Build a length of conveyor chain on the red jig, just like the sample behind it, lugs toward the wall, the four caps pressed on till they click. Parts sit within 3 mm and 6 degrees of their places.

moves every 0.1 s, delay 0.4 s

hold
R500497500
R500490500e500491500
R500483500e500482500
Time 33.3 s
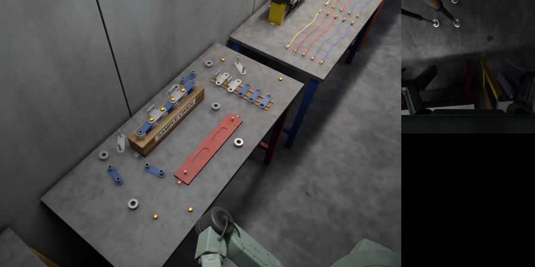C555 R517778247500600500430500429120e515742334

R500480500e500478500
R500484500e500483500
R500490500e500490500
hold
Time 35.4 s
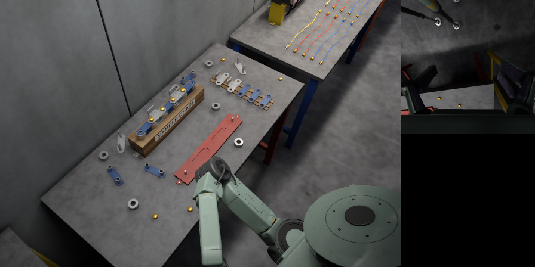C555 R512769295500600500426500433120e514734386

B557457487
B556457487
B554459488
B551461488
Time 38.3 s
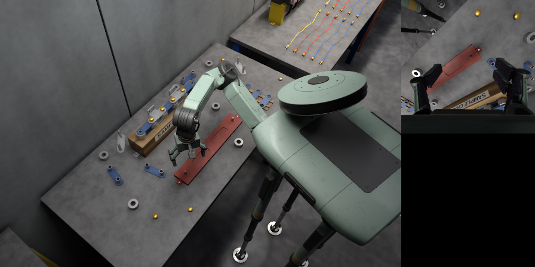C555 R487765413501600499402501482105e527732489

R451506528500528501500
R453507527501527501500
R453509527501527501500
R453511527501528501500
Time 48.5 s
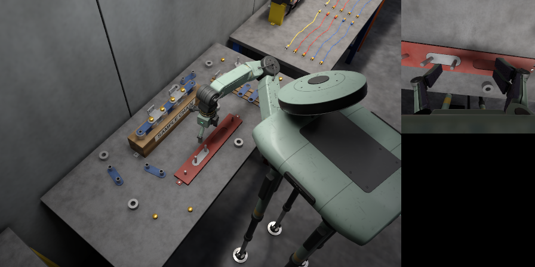C555 R512790463500600499546501589104e583749516

R519500551501490500500e538499488
R519500552501490500500e533499488
R520500553501490500500e528501489
R520500553501490500500e524496488
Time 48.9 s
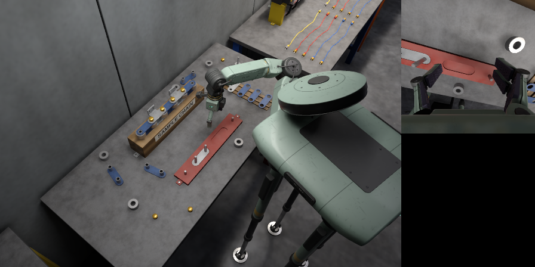C555 R520790485500600499532501595104e605748512

R520500553500490500500e519498490
R519500552501490500500e513503494
R519500552501489500500e509496493
R519500552501489499500e506494495
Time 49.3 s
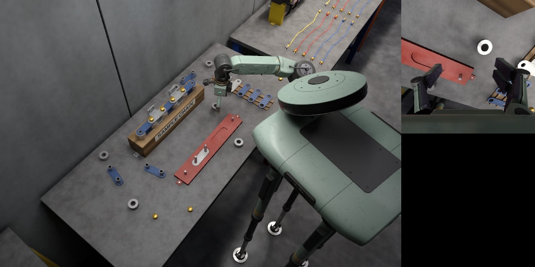C555 R529790507500600499517501598104e617748507

R519499553501490499500
R518500552501490500500
R519501553501490500500
R519500553501490500500
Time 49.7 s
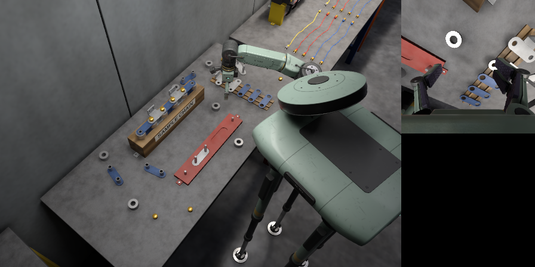C555 R537789529500600499502501600104e622747505

R519500553501490500500e490493503
R518501552501489500500e487490503
R518500552501489500500
R518501553501490500500
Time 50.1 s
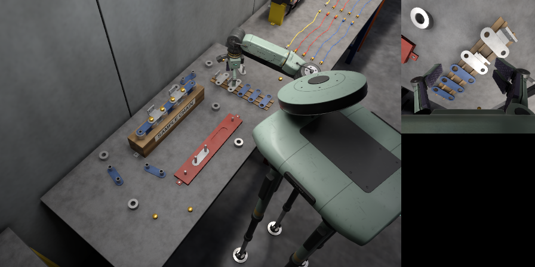C555 R545789551500600499487501599104e620750506

R518505553502490499500
R516508548502490499500
R511512535501493500500
R506514522501497500500
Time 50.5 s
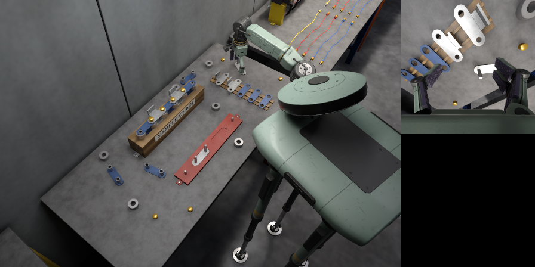C555 R553789573499600499472501596104e613749509

R502510510
hold
hold
R499500500
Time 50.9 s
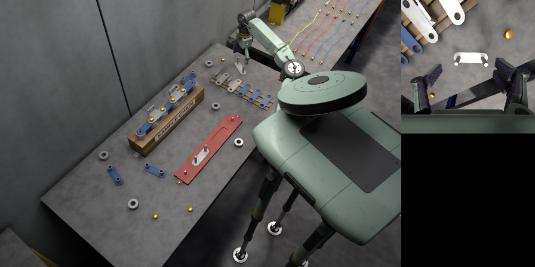C555 R559794588499600499463501593104e605752513

hold
R499500500
R499500500
hold
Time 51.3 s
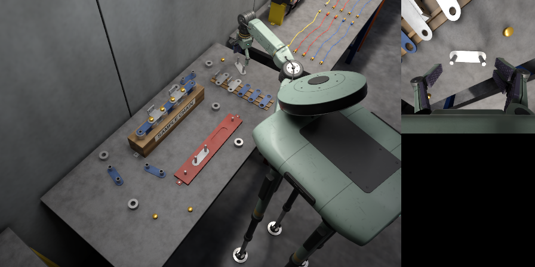C555 R559795589500600500463500593104e605752513

R499500500
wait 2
R501507499
R501515499500501500500
R501523500500502500500
R501525500500503500500
R501522500
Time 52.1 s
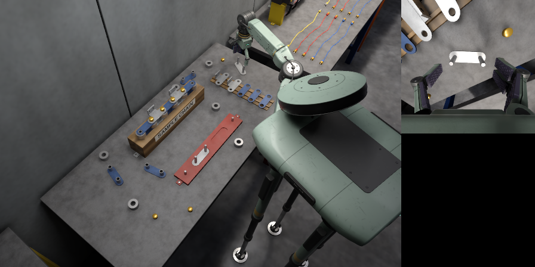C555 R559795589500600500463500593104e605753513

R500515500
R499507500
hold
hold
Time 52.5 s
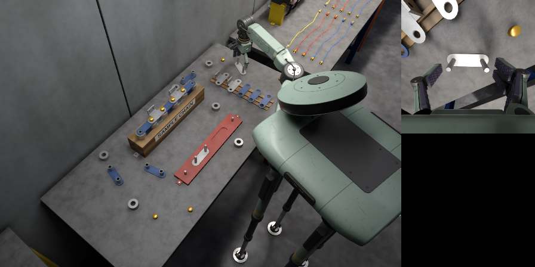C555 R559804589500600500466500594104e608757514

R501500500500500500460
R500500500500500500460
R500500500500500500460
R500500500500500500460
R500500500500500500460
